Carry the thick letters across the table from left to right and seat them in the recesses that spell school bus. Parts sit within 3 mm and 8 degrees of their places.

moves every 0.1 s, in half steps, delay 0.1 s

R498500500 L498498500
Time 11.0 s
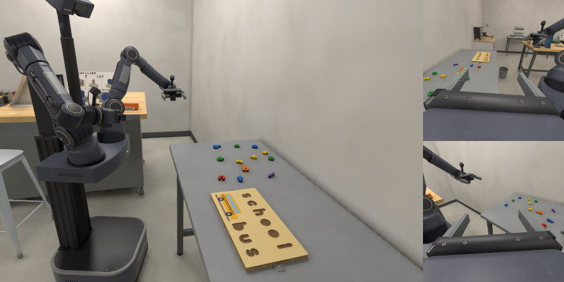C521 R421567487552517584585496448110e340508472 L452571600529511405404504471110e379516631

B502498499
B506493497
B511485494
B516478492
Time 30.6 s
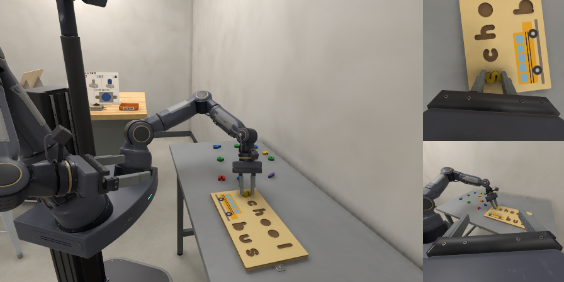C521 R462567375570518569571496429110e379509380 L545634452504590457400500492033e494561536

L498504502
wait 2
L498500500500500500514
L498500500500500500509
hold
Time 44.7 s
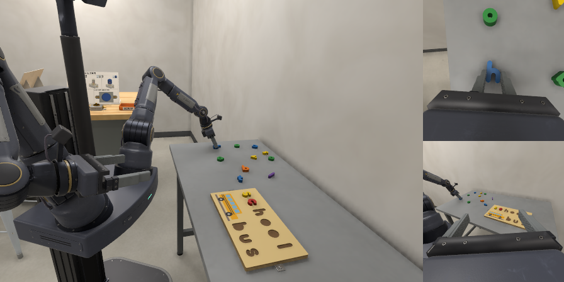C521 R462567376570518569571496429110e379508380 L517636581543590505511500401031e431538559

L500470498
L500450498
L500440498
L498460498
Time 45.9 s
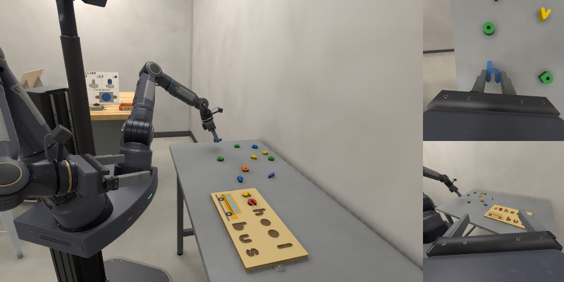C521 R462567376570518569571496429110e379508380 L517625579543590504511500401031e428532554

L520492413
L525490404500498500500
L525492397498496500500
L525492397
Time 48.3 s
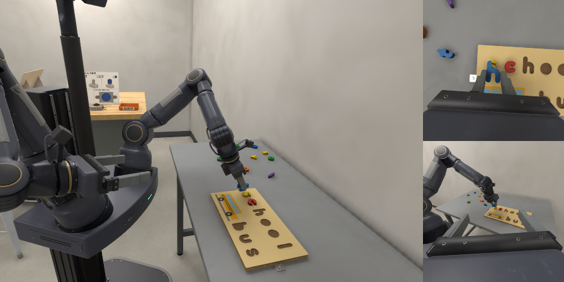C521 R462567375570518569571496429110e379509380 L540624448542590511525500403031e490534509

L510506404
L507506417500498500500
L506504434
L504502458
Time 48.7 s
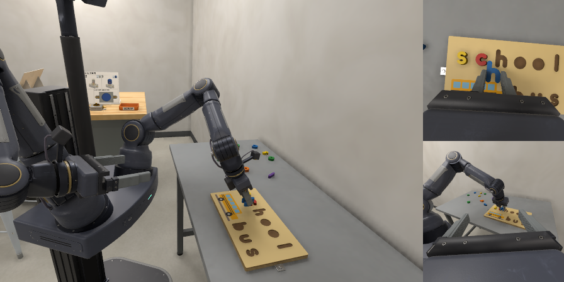C521 R462567375570518569571496429110e379509381 L542626429542590512527501404031e499541492

L501500482
hold
hold
hold
L500498502500498500500
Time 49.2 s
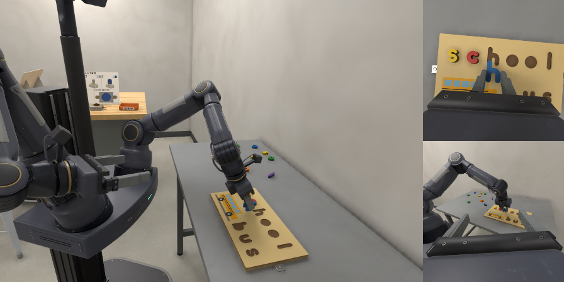C521 R462567375570517569571496429110e379509381 L543626425542590512527500404031e500543487

L503498504
L513500506
L529504511
L535510514
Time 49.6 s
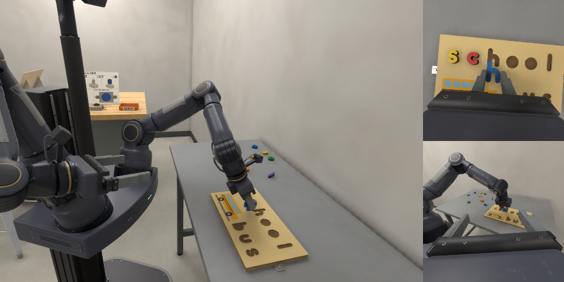C521 R462567375570517569571496429110e379509380 L545626425542590512528500404031e500544488

L535516514
L529518511
L518518507500498498500
L507518503
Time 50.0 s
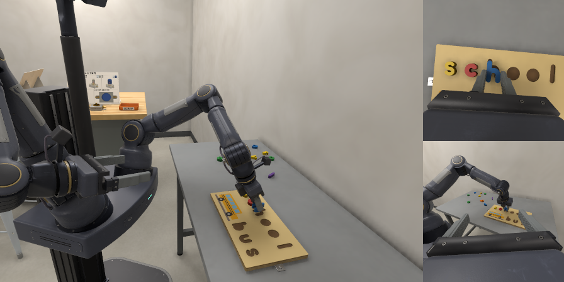C521 R462567375570518569571496429110e379509381 L553630428542590513528500404031e502548488

L500514502
L500508502
L502506502
L500506502
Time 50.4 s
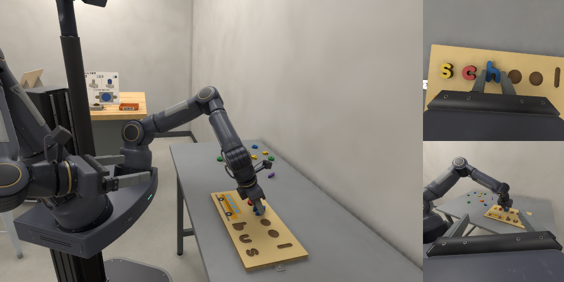C521 R462567375570517569571496429110e379509381 L553633428542590513529500404031e503549487

L498508502
hold
hold
L498504500500500502515
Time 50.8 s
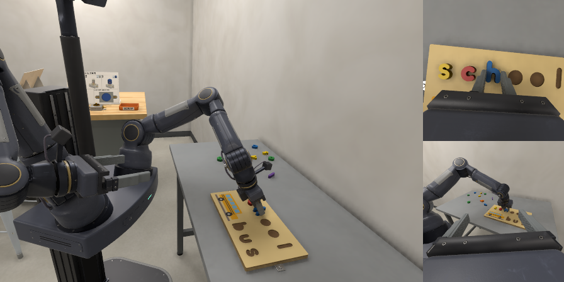C521 R462567375570517569571496429110e379509380 L553634428543590513529500404031e503549487

L498504500500500502509
hold
hold
hold
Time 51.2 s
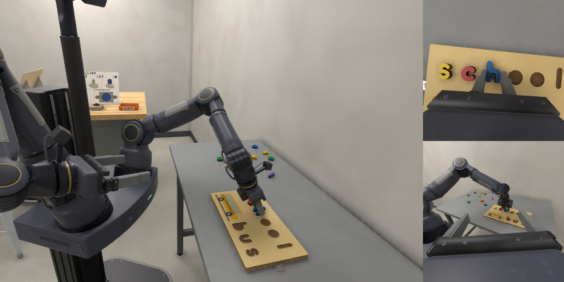C521 R462567375570517569571496429110e379509380 L553634428542590513529500404031e503549487

hold
L497482507
L497460515
L497450539500498498518
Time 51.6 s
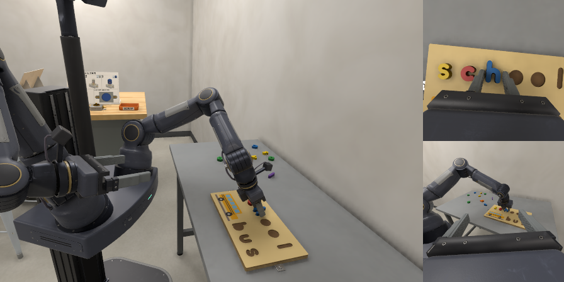C521 R462567375570517569571496429110e379509381 L553634428542590513529501404040e503549488

L495454572500494498500
L494464595500492500500e474464576
L493472605500492500500e470468579
L493482605500492500500e465470572
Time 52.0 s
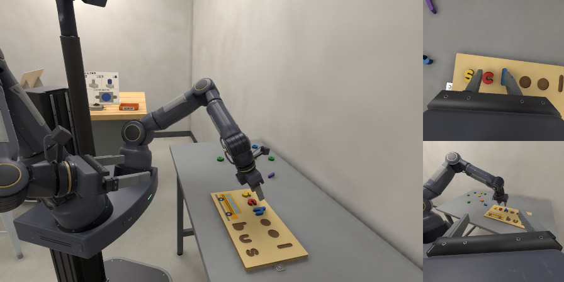C521 R462567375570517569571496429110e379508380 L552623445542590514533500405058e496539504

L494488607502492500500e460472567
L492490607502492498500e457474563
L492492607500492498500
L494494607500492500500
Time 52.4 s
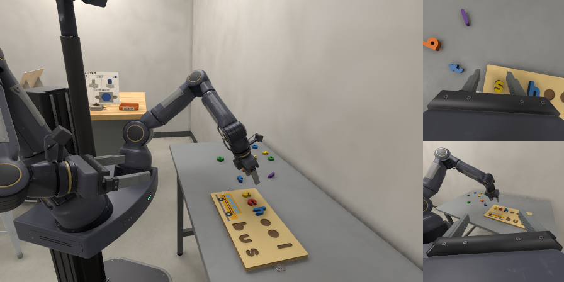C521 R462567375570517569571496429110e379509380 L551621465542589517537500407058e489535515

L494496607502492500500
L493496605502492498500
L492496607500492498500
L493498605500492500500
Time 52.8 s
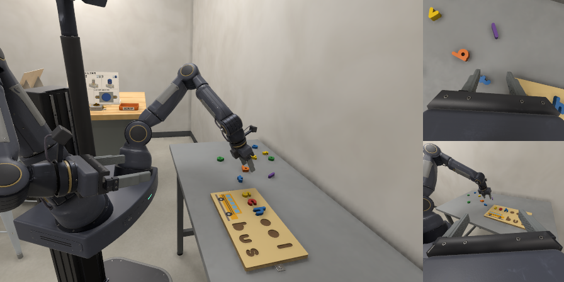C521 R462567375570517569571496429110e379509380 L550620491542588520543500410058e476528527

L492498609502492500500
L493498605502492498500
L492500607502492498500e460494528
L492500609502492500500
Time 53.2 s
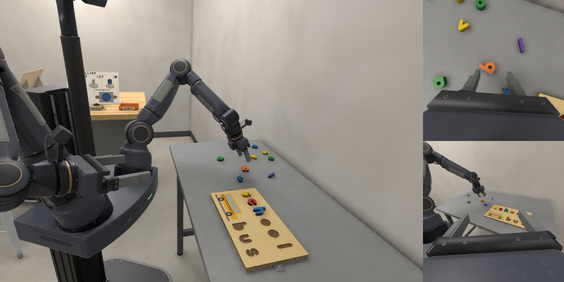C521 R462567375570518569571496429110e379509380 L549620511541588523548500412058e468526532

L492502607500492500500
L493502605500492498500
L493502605502492498500
L492504607502492500500
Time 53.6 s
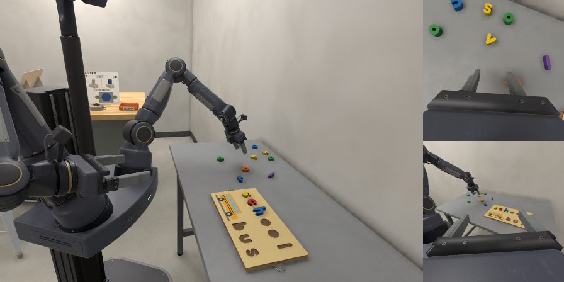C521 R462567376570518569571496429110e379509380 L548621534541588525553500415058e461525537

L492506607502492500500
L492508607502492498500
L492508607502492498500
L493508603502492498500e491526536
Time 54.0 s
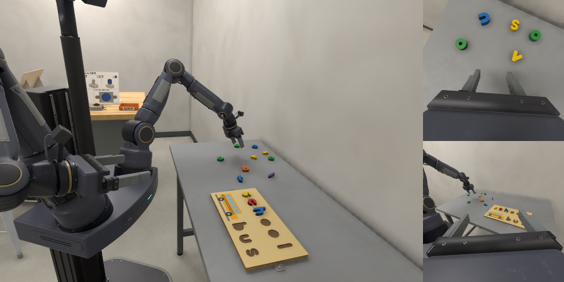C521 R462567376570518569571496429110e379509380 L546623558540587528558500419058e458527542

L495508601502492498500
L494508589500492498500
L495504570500494500500
L495502548502496500500
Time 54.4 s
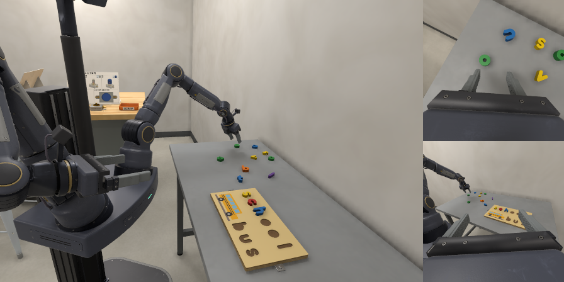C521 R462567376570518569571496429110e379508380 L545625579539587531563500422058e456533549

hold
L496498503
L498498498
hold
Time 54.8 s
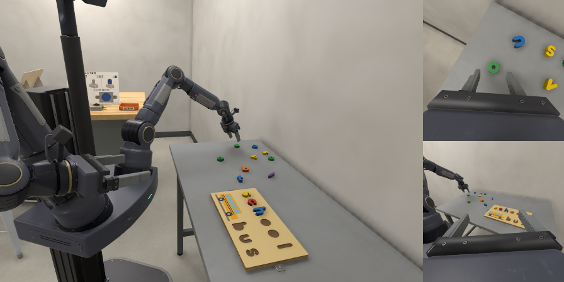C521 R462567376570518569571496429110e379508380 L545625586538587532564500423058e456535551

hold
L507512505
L516528511
L521538514
L519536513
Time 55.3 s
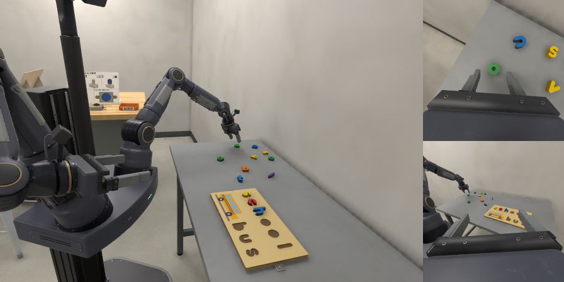C521 R462567376570518569571496429110e379508380 L546629587538587532564500423058e458538552

L514530512
L510522508500500500460
L505512503500500500460
L500502502500500500460
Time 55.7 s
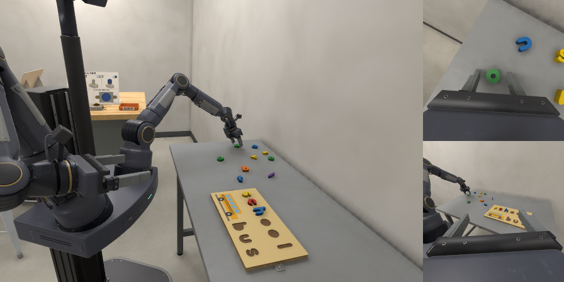C521 R462567376570518569571496429110e379508380 L550636590538587532564500423058e462544555

L500498500502500498460
L498498498500500498465
L498498498500500500500
hold
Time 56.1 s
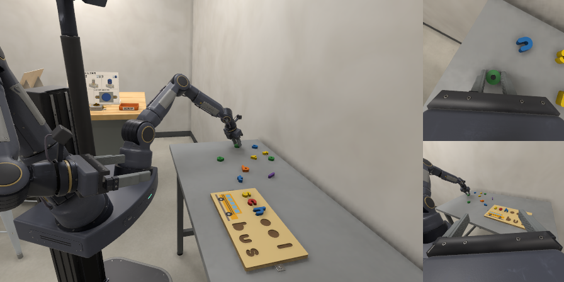C521 R462567376570518569571496429110e379508380 L550636590539587532564500423032e463545555

L500498498
L500496498
L498484498
L498468498
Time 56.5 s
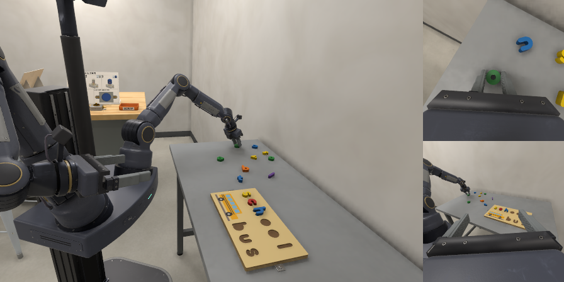C521 R462567376570518569571496429110e379508380 L550636590538587532564500423032e463545555

L498448498
L498440500
L498458500
L498484498
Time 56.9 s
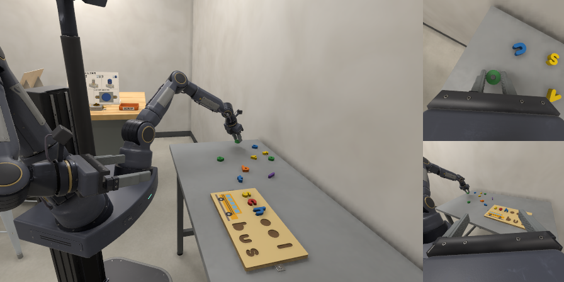C521 R462567376570518569571496429110e379508380 L550627590538586532564500423032e460541553

hold
hold
L498496470500506500500
L499494439500512500500
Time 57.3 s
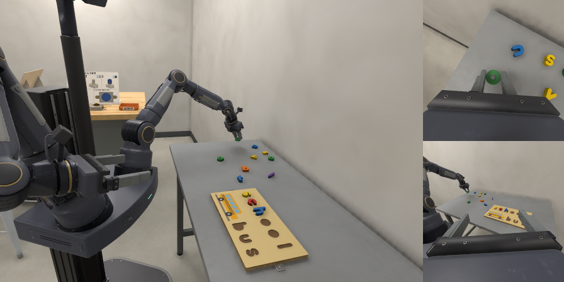C521 R462567376570518569571496429110e379508380 L550625588539587531563500422032e459539553

L500490413500518500500
L499490398500522500500
L499490388500524500500
L497492387500522500500
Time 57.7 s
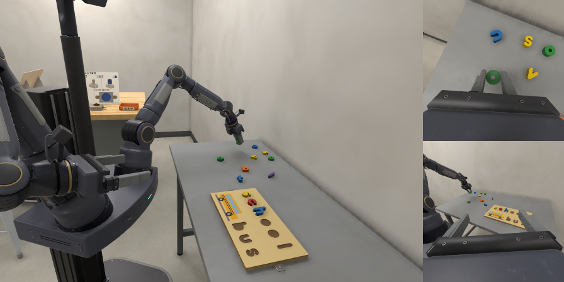C521 R462567376570518569571496429110e379508380 L551624570543586527552501415032e458534549

L497494389498522500500
L497494389498524500500
L500494390500524500500
L497494389500522500500
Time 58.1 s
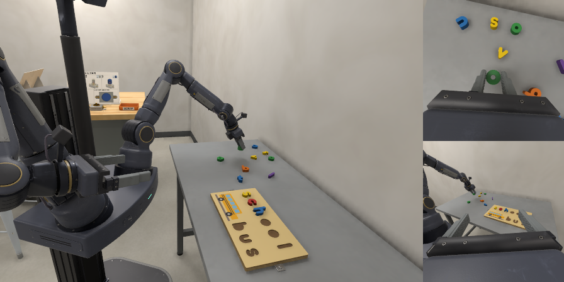C521 R462567376570518569571496429110e379508380 L551622542547586518534501406032e459527541

L497496389498522500500e510494486
L497496387498524500500e514500489
L498498391500522500500
L497498389500522500500
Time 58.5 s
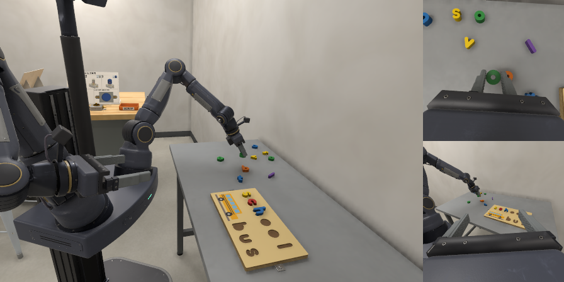C521 R462567376570518569571496429110e379508380 L550622521549587510520500402032e461526539

L497500389500522500500
L498500391500524500500
L498500391498524500500
L498500391498522500500
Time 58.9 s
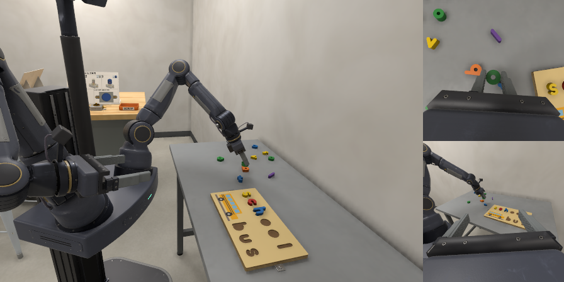C521 R462567375570518569571496429110e379508380 L550622497550587502503501400032e467527534

L495502387500522500500e547520479
L495502389500524500500
L498502391498524500500
L497502389498522498500
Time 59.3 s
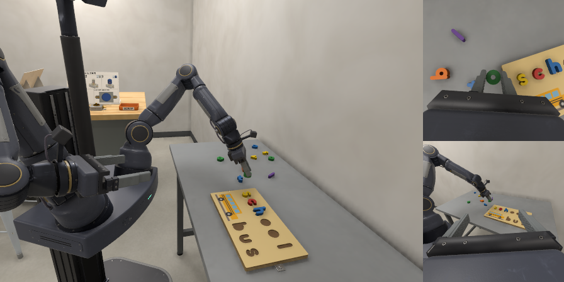C521 R462567375570518569571496429110e379508380 L550623473549587493485500401032e477531530

L495504387500522498500
L495504389500524500500
L496504391500524500500e550532454
L495506389500524500500e549536448
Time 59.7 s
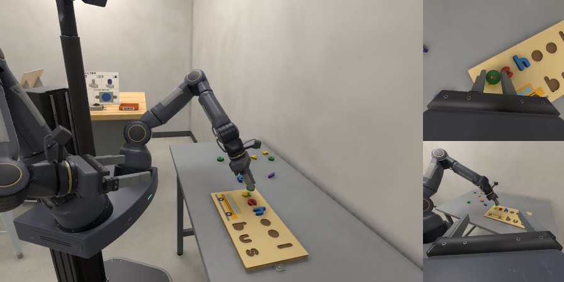C521 R462567375570518569571496429110e379508380 L549624445547587483466500406032e491538517

L496506393500522498500e544534443
L495506399498520498500
L495504418498518500500
L495504440500514500500
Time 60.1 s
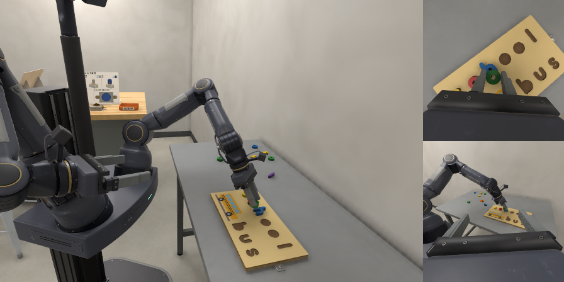C521 R462567375570518569571496429110e379508380 L549626425544587477454500411032e498543508

L498500466
hold
L498498502
hold
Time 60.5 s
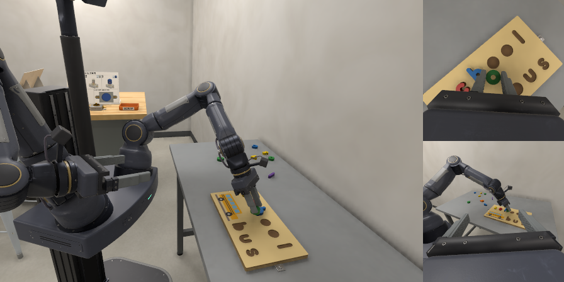C521 R462567375570517569571496429110e379508380 L549626419543587475450500414032e501546502

hold
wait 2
L498498502
L497498505
hold
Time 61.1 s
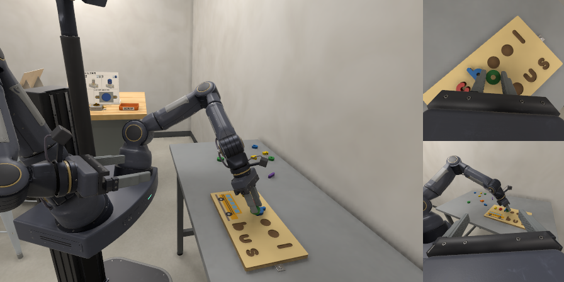C521 R462567375570517569571496429110e379508380 L549626419543587475450500414032e500546503

hold
hold
L513500492
L526504485
